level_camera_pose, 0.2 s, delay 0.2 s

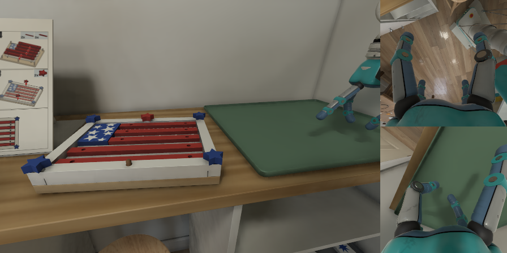R 375 142 348, -1 100 -4, -6 4 100, 27, tips 0 -20 123, 96 0 109, 0 20 123, -96 0 109. L -353 -1 -44, 0 100 0, 79 0 62, 126, tips 0 73 123, 73 0 123, 0 -73 123, -73 0 123. Base. Head -38 24. Camera 201, 0 41 91, 100 0 0
R594536337499600496494504600027t500500500i500500500m500500500r500500500 L412500239500600500579500562126t500500500i500500500m500500500r500500500 B500500500 E500500

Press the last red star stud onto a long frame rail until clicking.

R615537335499600496505504600027t500501499i499500500
